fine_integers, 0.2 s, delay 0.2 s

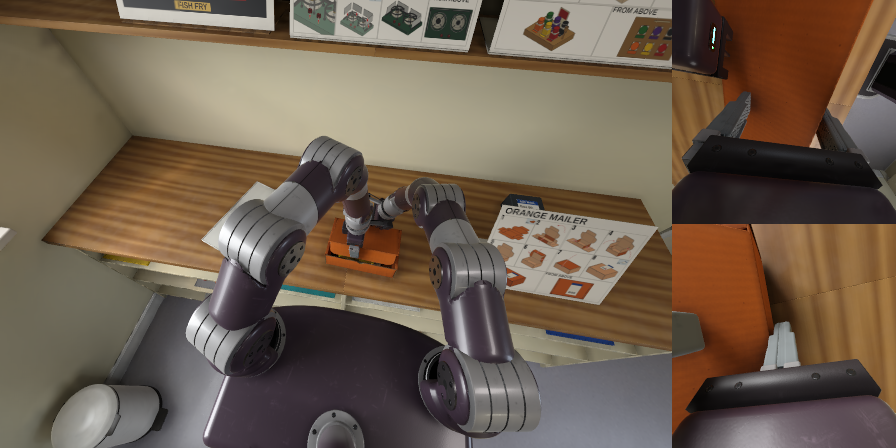R 566 7 56, 11 42 -90, 99 -2 11, 0. L 447 32 114, 11 -4 -99, -99 2 -12, 89. Base. Head 12 58. Camera 12 14 907, 52 11 -85, 21 -98 0
56613,731,5640,-20209,-20256,-5605,0,44726,3170,11367,-21552,22030,-1658,8882,0,0,0,2066,10063

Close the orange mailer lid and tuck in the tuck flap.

56715,-16,6137,-20206,-20231,-5588,0,43139,3172,9571,-21677,22162,-1226,8808,-6,-3,0,2066,10063
